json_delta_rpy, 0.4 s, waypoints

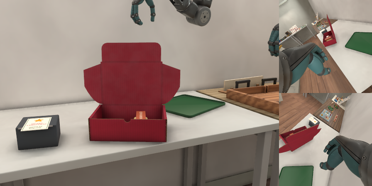R 357 -60 1211, -24 -9 -97, 91 33 -26, 40, tips 15 19 124, 21 74 125, 4 75 125, -12 75 122. L -123 146 1085, 5 -9 -99, -95 -31 -2, 30, tips 15 -24 124, 21 -69 126, 4 -69 125, -12 -70 122. Base. Camera 316 1069 1145, 6 -97 -22, -100 -6 -1

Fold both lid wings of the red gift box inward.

{"right": {"position": {"x": 1.4, "y": 0.0, "z": 0.3}, "rotation": {"roll": 0.1, "pitch": -0.3, "yaw": 0.0}, "grip": 0.43, "thumb": {"thumb_x": -0.7, "thumb_y": -1.0, "thumb_z": 0.0}, "index": {"index_x": 0.0, "index_y": 0.2, "index_z": 0.0}, "middle": {"middle_x": 0.0, "middle_y": 0.3, "middle_z": 0.0}, "ring": {"ring_x": 0.0, "ring_y": -0.1, "ring_z": 0.0}}, "left": {"position": {"x": 1.3, "y": -0.7, "z": -0.6}, "rotation": {"roll": 0.0, "pitch": 0.1, "yaw": 0.3}, "thumb": {"thumb_x": 0.0, "thumb_y": -0.1, "thumb_z": -0.3}, "index": {"index_x": 0.0, "index_y": 0.9, "index_z": -0.5}, "middle": {"middle_x": 0.0, "middle_y": 0.0, "middle_z": -0.2}, "ring": {"ring_x": 0.0, "ring_y": 0.2, "ring_z": 0.0}}, "base": {"forward": 90.4, "left": 43.7, "turn_left": 14.7}}
